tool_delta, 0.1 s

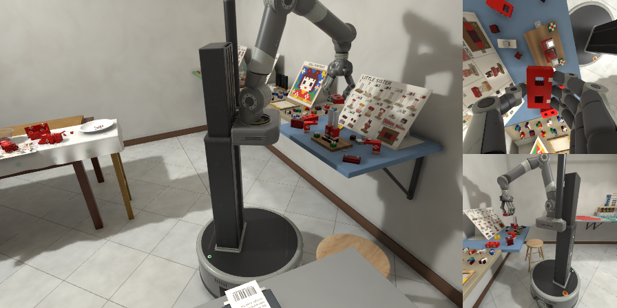R 492 422 1402, -1 100 1, -100 -1 4, 42, tips 0 -35 176, 30 30 178, 0 31 178, -30 31 178. Base. Camera 1427, -3 45 89, 100 7 0

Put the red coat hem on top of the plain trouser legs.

R508502497501501496485t500515496i500492498m500492498r500490498 B500500500
